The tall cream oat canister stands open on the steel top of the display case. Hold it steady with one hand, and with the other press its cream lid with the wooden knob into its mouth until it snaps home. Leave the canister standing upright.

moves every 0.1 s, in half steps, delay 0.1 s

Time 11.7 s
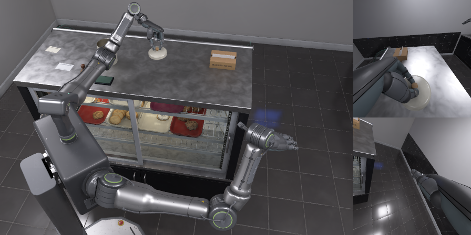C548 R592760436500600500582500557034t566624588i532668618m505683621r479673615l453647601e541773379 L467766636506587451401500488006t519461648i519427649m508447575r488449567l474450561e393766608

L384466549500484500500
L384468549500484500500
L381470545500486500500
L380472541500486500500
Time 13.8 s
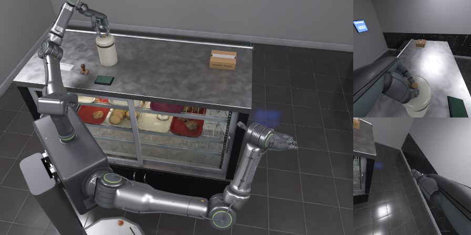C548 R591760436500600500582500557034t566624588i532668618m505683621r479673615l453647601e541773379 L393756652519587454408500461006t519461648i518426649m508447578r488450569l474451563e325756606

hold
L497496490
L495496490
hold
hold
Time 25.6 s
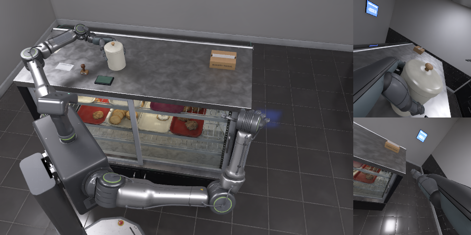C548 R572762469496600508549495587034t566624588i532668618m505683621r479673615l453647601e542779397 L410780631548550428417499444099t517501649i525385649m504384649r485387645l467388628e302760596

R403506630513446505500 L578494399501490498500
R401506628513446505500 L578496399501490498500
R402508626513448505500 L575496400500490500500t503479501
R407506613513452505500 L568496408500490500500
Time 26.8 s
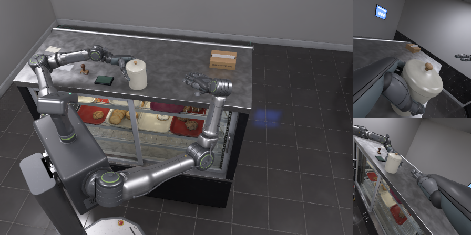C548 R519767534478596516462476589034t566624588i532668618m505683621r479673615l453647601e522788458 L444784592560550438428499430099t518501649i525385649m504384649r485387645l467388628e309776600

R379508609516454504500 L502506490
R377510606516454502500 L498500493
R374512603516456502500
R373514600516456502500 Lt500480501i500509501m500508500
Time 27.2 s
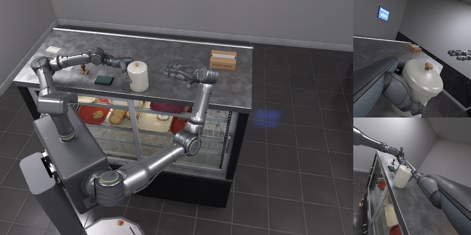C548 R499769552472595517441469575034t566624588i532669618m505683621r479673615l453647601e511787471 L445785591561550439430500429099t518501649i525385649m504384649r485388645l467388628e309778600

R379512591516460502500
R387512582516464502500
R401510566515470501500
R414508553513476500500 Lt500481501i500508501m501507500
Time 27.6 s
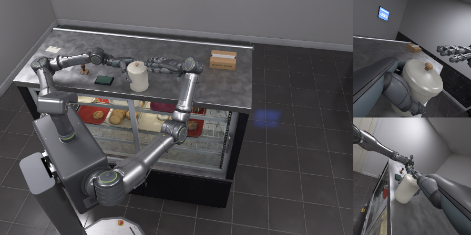C548 R478772569467593518426463555034t566624588i532669618m505683621r479673615l453647601e497784484 L445785591561550439430500429099t518501649i524385649m504384649r485388645l467388628e310778600

R435506538511482500500 Lt500482501
R452504525508486501500
R474502512
R487500501
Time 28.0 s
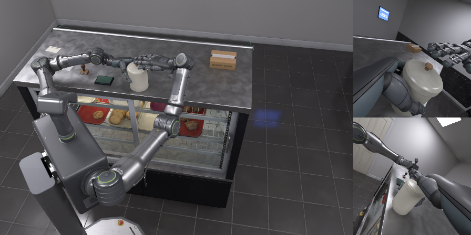C548 R466773576464592519420460544034t566624588i532669618m505683621r479673615l453647601e488780491 L445785591561550439430500429099t518502648i524385649m505384649r485388645l467388628e310778600

hold
hold
Lt499483501i500507501
hold
hold
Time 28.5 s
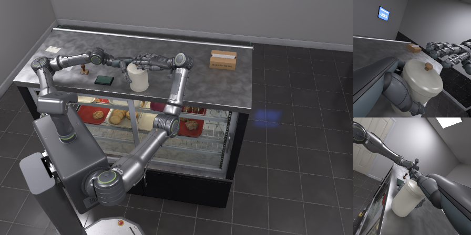C548 R466774577464591519420459544034t566624588i532669618m505683621r479673615l453647601e487780491 L445785591561550439430500429099t518502648i524385649m505384649r485388645l467388628e310778600

R497496490 Lt500483501
hold
hold
R498496493
hold
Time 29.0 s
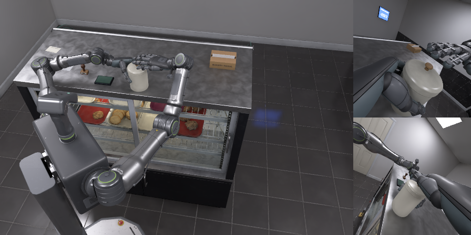C548 R465773576464591519420459544034t566624588i532669618m505683621r479673615l453647601e487780491 L445785591561550439430500429099t518502648i524385649m505384649r485388645l467388628e310778600

hold
R498506495 Lt500484501i501506501
R497516497
R497522497
R500522496
R500518496 Lt500485501i500506501m500506500
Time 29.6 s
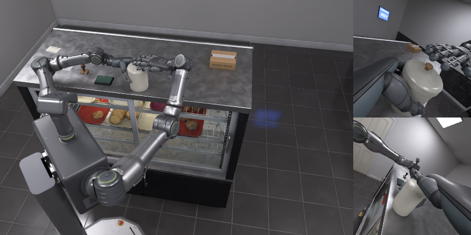C548 R465776576464591519420459544034t566624588i532669618m505683621r479673615l453647601e487782491 L445785591561550439430500429099t518502648i525385649m505384649r485388645l467388628e310778600

R498516495 Lr500502500
R498520495
R498528495 Lt500486501
R498536493m500499501
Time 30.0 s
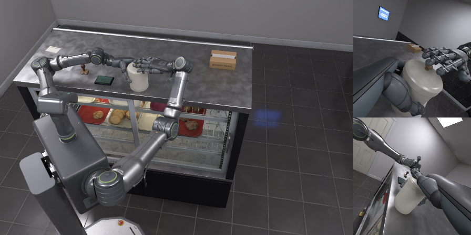C548 R465779576464591519420459544034t566624588i532668618m505683620r479673615l453647601e486785491 L445785591561550439430500429099t518502648i525385649m505384649r485388644l467388628e310778600

R500540496501500498500
R500538496
R500536496i500502497m501491511
R500530496m501489515 Lt500487501i500505501m500506501
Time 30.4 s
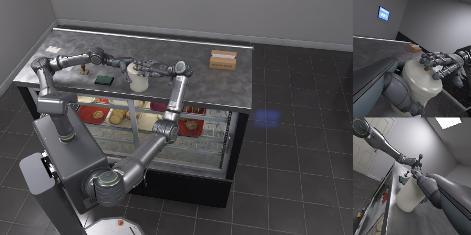C548 R465784576462590521421457543039t566624588i532671616m504691609r479673615l453647601e486790490 L445785591561550439430499429099t518502648i524385649m504384649r485388644l467388628e310779600

Ri500499500m502486518r500499501
Ri500496504m502484521r500498502
Ri501498501m502483522r500497503 Lt500486501i501507501
Ri500495504m503481524 Lt500485501m501507500
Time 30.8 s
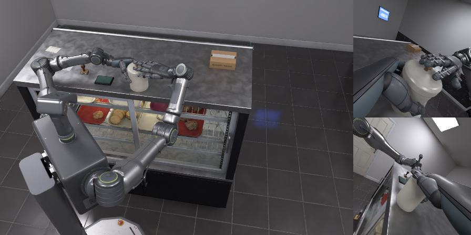C548 R465786576460589523422454542041t566624588i531672614m504693606r479674614l453647601e485792489 L445785591561550439430500429100t518502648i524384649m504384649r485387644l467388628e310779600

R501516496i501498500m503480525r500497503 Lr501503500
R501504498i500495503m503478526
R501490498i501497500m503477527r501497504
R501478498i500499499m503476527r501497504
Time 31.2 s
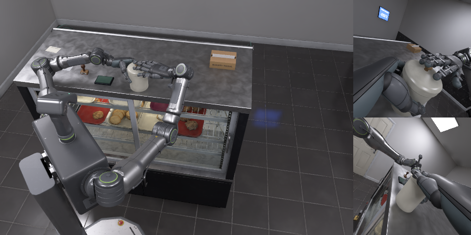C548 R465785576460589523422454542038t566624588i532669615m505691610r479672616l453647601e486792489 L445785591561550439430499429099t518502648i525385649m505384649r485388644l467388628e310779600

R499472497i500500499m503475526r500501500 Lt500486501i500506501
R500472496i499500502m502477523r500502498
R500474496m501478520
R502476494m501482516 Lt500487501i500505501m500505500
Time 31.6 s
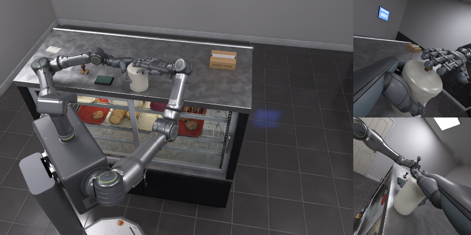C548 R464780577462590521421457543033t566624588i532669615m506679625r479672617l453647601e486787490 L445785591561550439430500429099t518502648i525385649m505385649r486388644l467388628e310779600

R503472492i500501500m501484513
R510460489i500502499m501485512 Lt499487501
R521446484m500488509 L496496499
R535436475m500493505 L489488507500506500500
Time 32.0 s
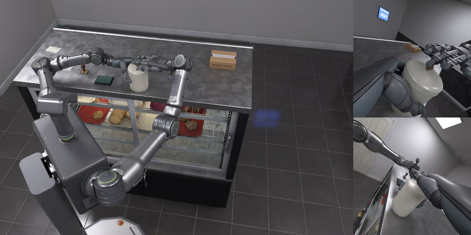C548 R465774576464591520420459543027t566624588i532671615m507667636r479672616l453647601e487782491 L445785591561550439430500429100t519502648i525385649m505384649r486388644l467388628e310779600

R544434467m499505496 L481478516500510500500
R547442464m499515488 L469472531500514500500
R547452464m499515488 L459474542500514500500
R544462467m499512489 L448480553500514500500t502486502
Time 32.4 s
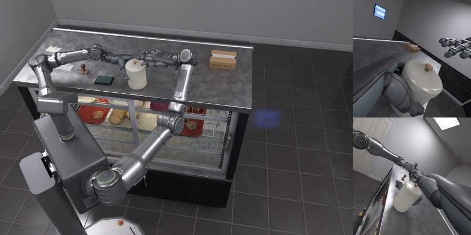C548 R473764572464591520420459543030t566624588i532671615m506673632r479672616l453647601e493773489 L442783595557550435425499433100t516502648i525385649m504384649r486388644l467388628e308773600

R539470470m499507492 L441484561501512498500
R538476473 L437486566501510498500
R532480476 L430486574501510498500t503483501i500507501m501507500r500503501
R530482477m500501499 L421488580500510500500t503480501i500508501
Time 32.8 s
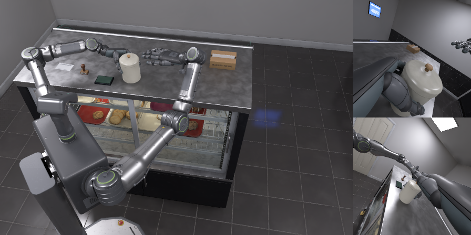C548 R481759568464591520420459543035t566624588i532671615m505682622r479672616l453647601e498768486 L432781607553550432421500439100t516502648i525385649m504384649r486388644l467388628e303760597

R522488480 L416490584500510500500
R514492484 L412492587500508500500
R509494488 L410494586498508499500t503482501r500502500
L410498586498508499500
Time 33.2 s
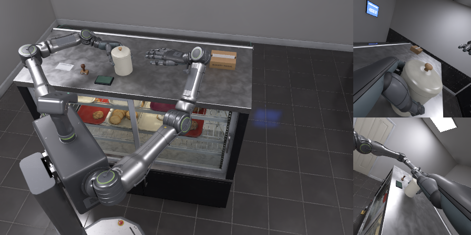C548 R485757565464591520420459543035t566624588i532671615m505683621r479672616l453647601e501765484 L416780625549550429418500443099t517502648i525385649m505384649r485388645l467388628e301755595

L411500584500508500500t503484501i500507501
L414504583500506500500i500506501
L421508575t502485501
L431510564499500502500m500506500
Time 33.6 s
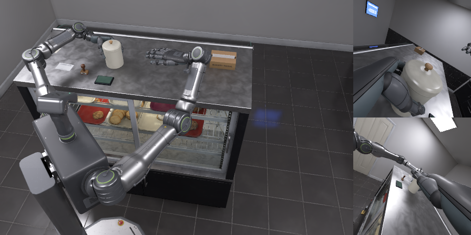C548 R485757566465591520420460543035t566624588i532671615m505683621r479672616l453647601e501765484 L403780640547550427416500445099t518502648i524385649m505385649r485388645l467388628e303762597

L446514548499496502500t502486501i500505501
L457514535499494502500t502487502
R496498492 L472516519m500505501
L483514506500496500500
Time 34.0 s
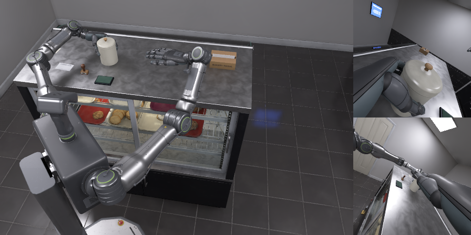C548 R485757565465591519420460543035t566624588i532671615m505683621r479672616l453647601e501765484 L393784650549550429418499443100t518502648i524385649m504385649r485388645l467388628e307769599

L492508499t502483501i500507501m501506500
Lt502479501i500509501m501508500r500503500
Lt501478501
Lt501479501
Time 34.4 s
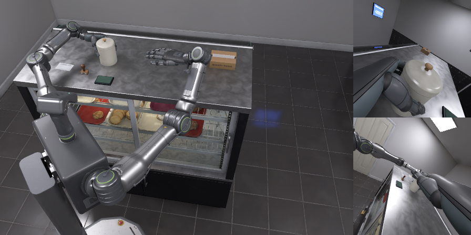C548 R485757565464591520420459543035t566624588i532671615m505683621r479672616l453647601e501765484 L392785651550550429418500442099t518502648i524385649m505385649r485388645l467388628e306770599

Lt501480501
L498500493t501483501i500507501m500506500
Lt500493501i500503501m500503500r500501500
Lt499500500i500499500m500499500r500499500
Lt499500500l500499500
Lt499500500i500499500m500499500r500499500
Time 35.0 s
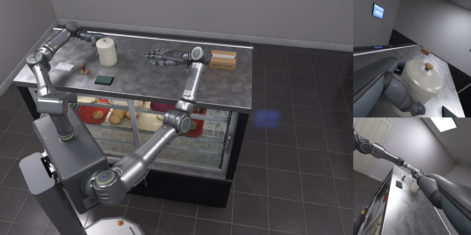C548 R485757565465591520420459543035t566624588i532671615m505683621r479672616l453647601e501765484 L392785651550550429418500442102t518504648i525384649m505384649r485388644l467388628e306770599

Lt500500501i500499500m500499500r500498500l500498499
Lt500502500i500498500m500497500r500497500l500496498
Lt500505500i500496500m500494500r500493500l500492497
L498496493t500510498i500492499m500491499r500490499l500491495
Lt500511496i500490497m500489497r500486497l500489494
